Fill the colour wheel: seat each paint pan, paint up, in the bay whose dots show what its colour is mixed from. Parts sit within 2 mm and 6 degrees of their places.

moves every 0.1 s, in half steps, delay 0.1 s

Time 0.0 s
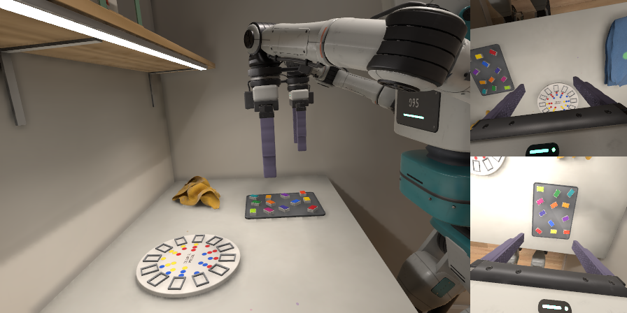C512 R552547475500600500512500599128e595491536 L519544404500600500488500401128e558494341

hold
Re507486498
Re517462493
Re523448486
Re526444483
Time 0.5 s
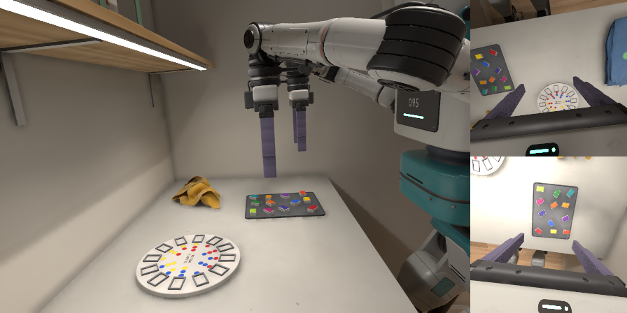C512 R552547476500600500512500599128e596487535 L519544404500600500488500401128e558494341

Re526446480
Re525444474
Re527446470
Re525448466
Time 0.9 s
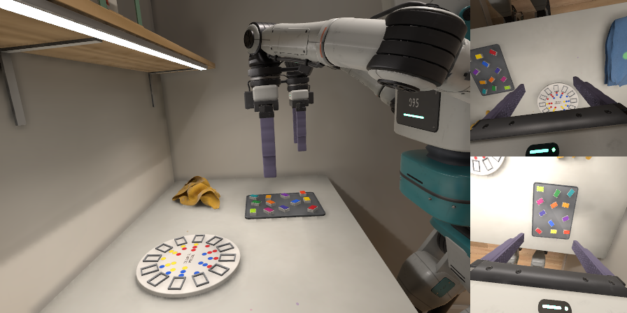C512 R552547476500600500512500599128e602475531 L519544404500600500488500401128e558494341

Re525450463
Re525450458
Re524452452
Re518466462
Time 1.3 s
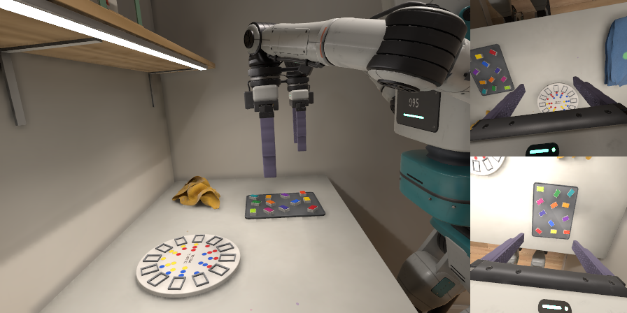C512 R552547476500600500512500599128e608464523 L519544404500600500488500401128e558494341

hold
hold
hold
B500500496
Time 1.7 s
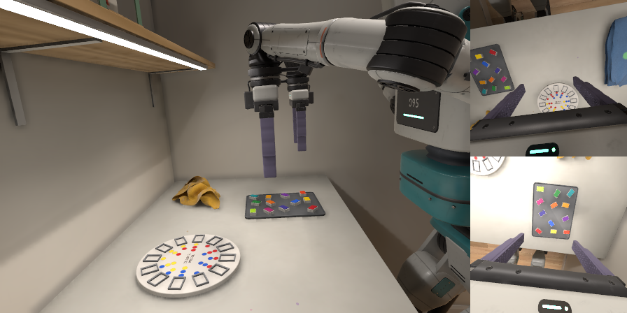C512 R552547476500600500512500599128e610459518 L519544404500600500488500401128e558494341

B499500488
B498500477
R501500501 B498500467
L500500503 B498500458
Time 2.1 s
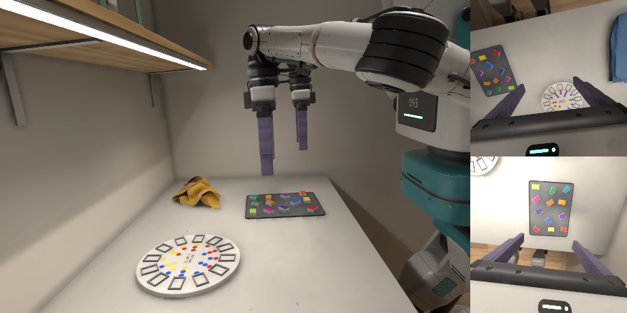C512 R555547480500600500517500599128e614459519 L519544410500600500483500401128e555494345

B497500449
R501500501 B496500441
B496500435
L501500501 B496501431
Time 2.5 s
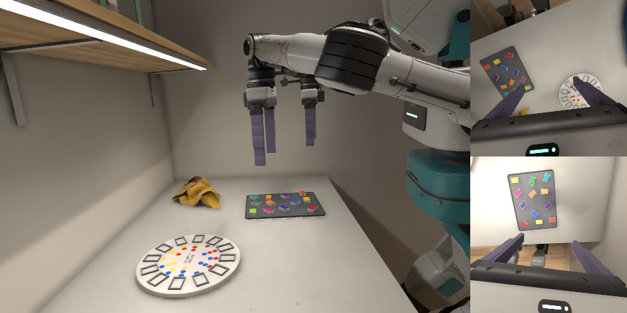C512 R568547495500600500533500594128e631459523 L521544431500600500467500406128e546494360

B496501427
R500500500 B495500423
B495500422
R501500501 B495500422
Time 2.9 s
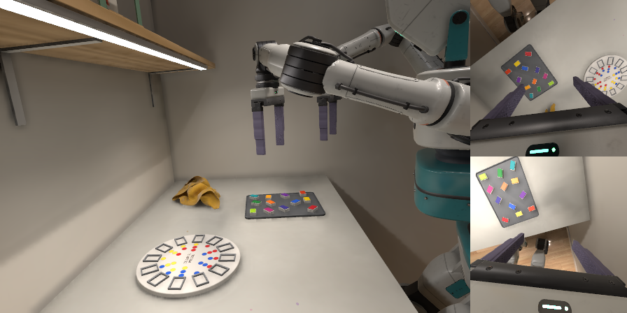C512 R589547511500600500554500584128e656459524 L528544460500600500446500416128e537494384

B496500424
B496501427
B496501431
B496500436
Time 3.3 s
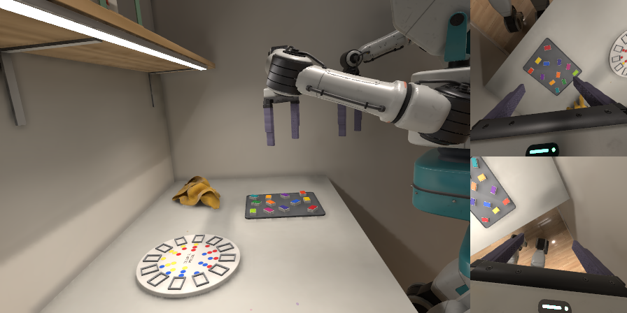C512 R613547521500600500572500569128e682459519 L542544486500600500428500430128e533494410

B496500443
B497500451
R499500499 B498500460
R497500500 L497500500 B498500469
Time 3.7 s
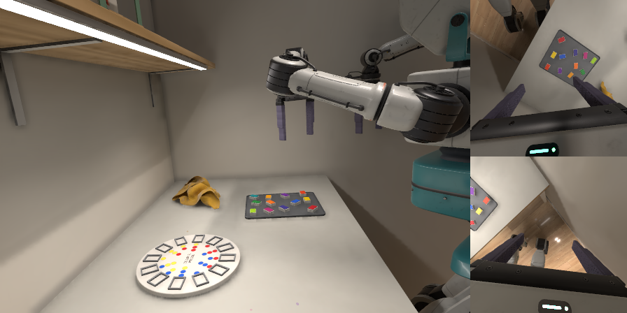C512 R632547525500600500583500556128e701459511 L556544502500600500418500443128e535494431

B499500478
L499500499 B499500489
R497500500 L497500497
hold
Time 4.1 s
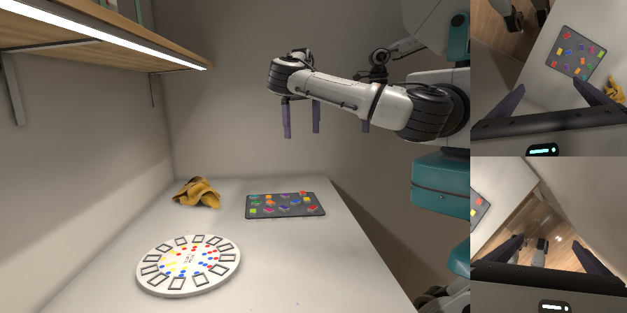C512 R638547526500600500586500552128e708459506 L561544507500600500414500448128e536494439

hold
L501500501
hold
hold
hold
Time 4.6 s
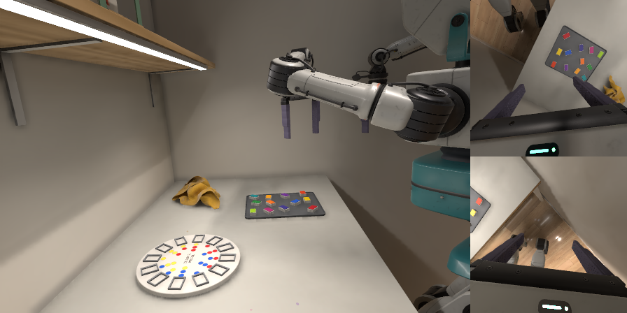C512 R638547526500600500586500552128e707459507 L561544507500600500415500448128e536494438

L491508495500496500460
L480516490500490500460
L461530481500486500460
L446544473500484500500
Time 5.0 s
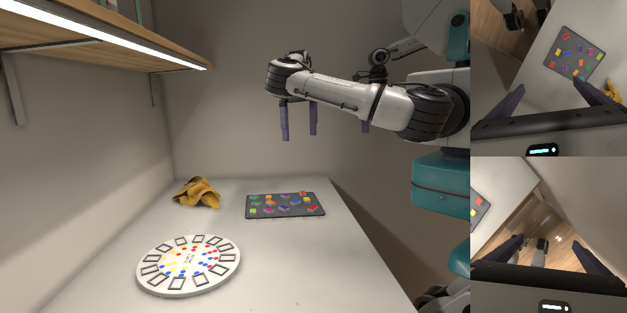C512 R638547526500600500586500552128e707459507 L558546505500600500417500444128e535495437

L436556467500482500500
L430562464500482500460
L429566466500482500460
L429564466500482500460
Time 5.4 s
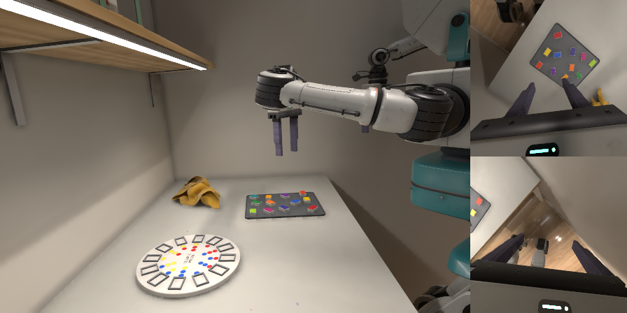C512 R638547526500600500586500552128e707459507 L543559498500600500426500433062e527502427

L429564463500482500476
L429566463500482500500
L429566466500482500500e485526460
L430566467500482500500e489518464
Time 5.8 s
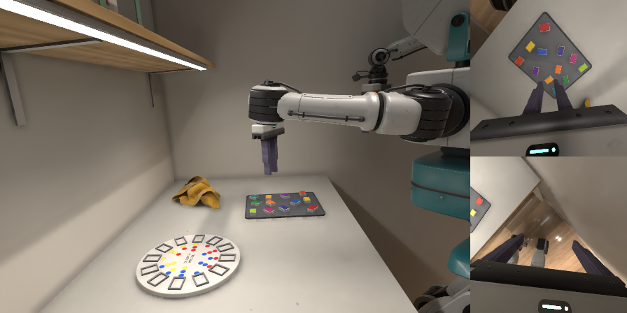C512 R638547526500600500586500552128e707459507 L527574490500600500436501423028e522510416

L440564471499482501500e491524471
L452558476499484501500e493526481
L471544485500488500500e496518486
L485528492e498512493
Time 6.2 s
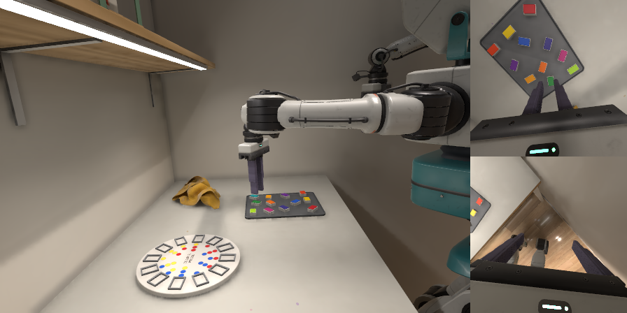C512 R638547526500600500586500552128e707459507 L515587484500600500446500416028e520515410

L494516497500498500500e500504497
L500508500
L501504501
hold
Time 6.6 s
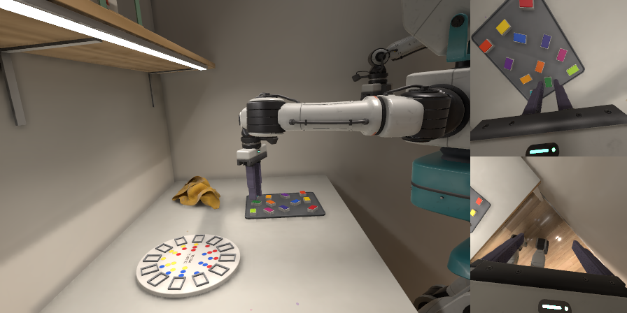C512 R638547526500600500586500552128e707460506 L514591483501600500448500415028e519516409

hold
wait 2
L500506500
L500514500
L500518500
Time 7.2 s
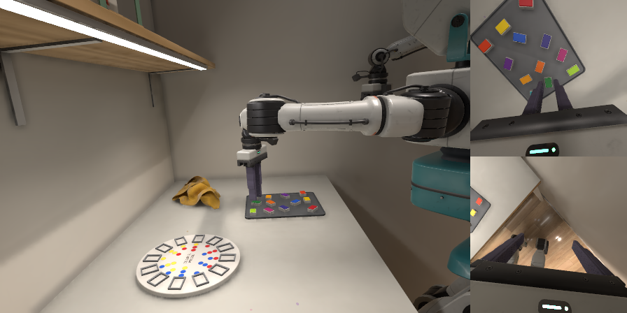C512 R638547526500600500586500552128e707460506 L514592483501600500448500415028e519516409

L501518501
L501516501
L500512500501500501486
L500508500
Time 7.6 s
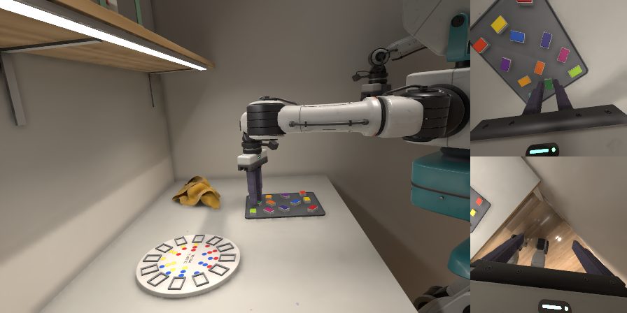C512 R638547526500600500586500552128e707460506 L514596484501600500448500415028e519518409

hold
hold
hold
hold
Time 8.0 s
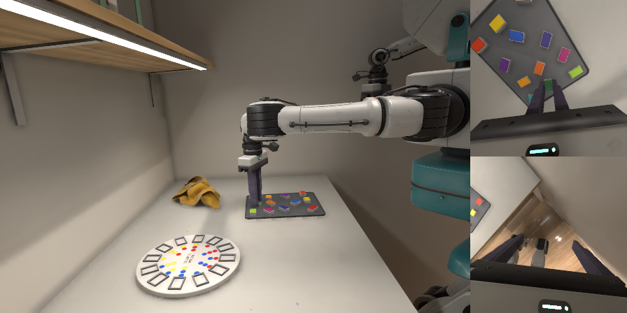C512 R638547526500600500586500552128e707460506 L514596484500600501448501415019e519518409

hold
L500500500500500500494
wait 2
L500482500
L499464499
L492458488499490499500
L486462474499480499500
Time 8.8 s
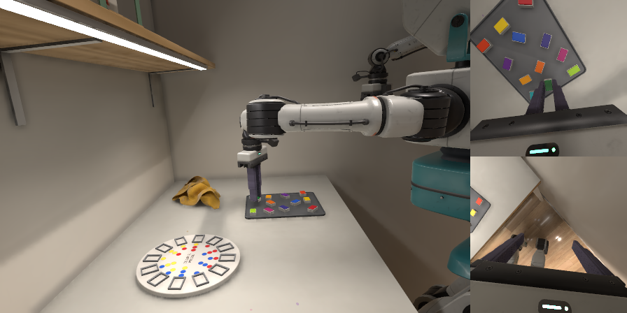C512 R638547526500600500586500552128e707460506 L514591483500600500448500414019e519517408

L472476453500472500500
L459492431499468501500
L450500418500466500500
L447500412500464500500
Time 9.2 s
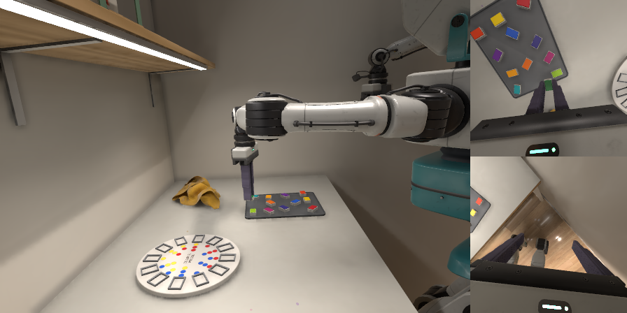C512 R638547526500600500586500552128e707460506 L507587471500600500468500405019e519516399

L445500411499464499500
L445500411499466499500
L447502410499466501500
L447500410499464501500
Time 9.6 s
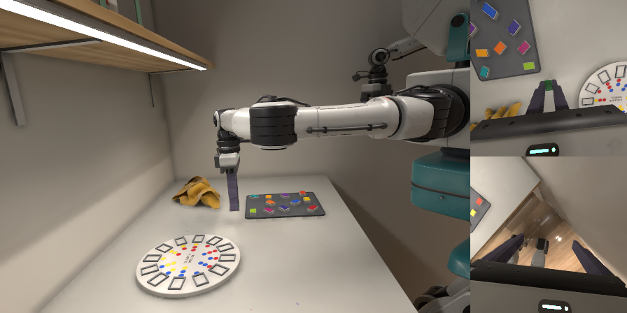C512 R638547526500600500586500552128e707460506 L495587451500600500495501400019e520518382

L447500412500464500500
L445500411500466500500
L445500411497466500500
L445500411497464500500
